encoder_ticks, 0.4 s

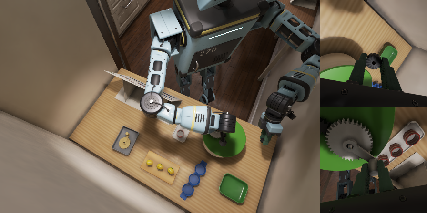R joints 92 35 -89 96 -82 97 58, 410 -172 165, -32 -3 -95, 7 -100 1, 16. L joints 97 21 -93 89 61 -65 140, 578 27 198, 49 -20 -85, 76 -38 53, 27. Torso joints 504. Base. Camera 617 -449 1047, -41 8 -91, 34 94 -7
3100,2447,1032,3141,1116,3156,2703,16,3149,2285,990,3066,2738,1310,3638,27,504,0,0,2048

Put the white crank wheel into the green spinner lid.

3096,2444,1029,3135,1115,3154,2711,0,3149,2285,990,3066,2738,1310,3638,0,504,0,0,2048
